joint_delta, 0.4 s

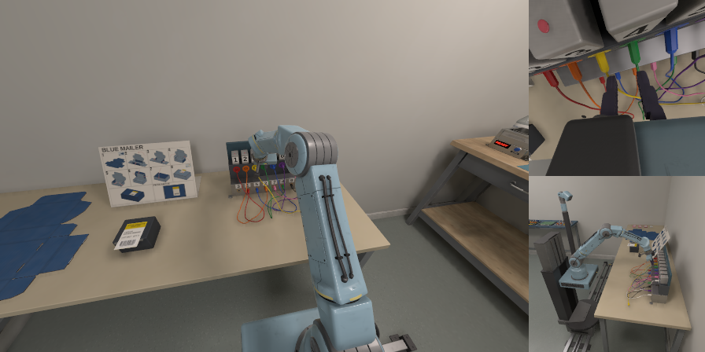R joints 0 41 14 77 -35 45 16, 736 72 177, 43 -3 -90, -9 -100 -1, 26. Torso joints 471. Base. Camera 25 170 672, 78 -14 -61, -17 -99 0

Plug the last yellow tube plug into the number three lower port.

R551452452599535461582500 B500500500
